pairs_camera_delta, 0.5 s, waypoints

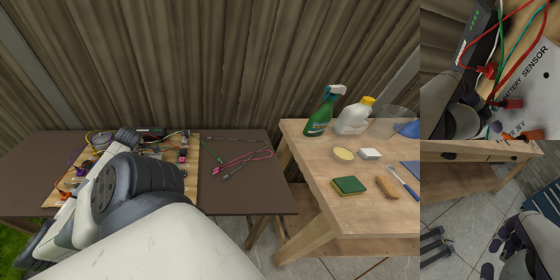R 538 467 24, 0 73 68, 85 -36 38, 6, tips 18 32 106, 18 62 108, 7 44 74, -10 40 66, -22 39 59. L -356 71 757, -44 70 57, 0 63 -77, 0, tips 6 -56 120, 20 -35 119, 6 -49 69, -10 -43 56, -22 -42 51. Base. Head 58 43. Camera 1448, 0 -73 -69

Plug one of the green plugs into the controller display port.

R: position x=+0 y=+0 z=+0 grip=+1 thumb thumb_x=+0 thumb_y=+0 thumb_z=+0 index index_x=+0 index_y=+0 index_z=+0 middle middle_x=+0 middle_y=+0 middle_z=+0 ring ring_x=+0 ring_y=+0 ring_z=+0 little little_x=+0 little_y=+0 little_z=+0 | L: position x=+0 y=+0 z=+0 grip=+18 thumb thumb_x=+8 thumb_y=+32 thumb_z=+5 index index_x=-5 index_y=-37 index_z=+6 middle middle_x=+0 middle_y=+5 middle_z=+5 ring ring_x=+0 ring_y=+3 ring_z=+9 little little_x=+0 little_y=+3 little_z=+5 | head pan=-0.1 tilt=+0.0
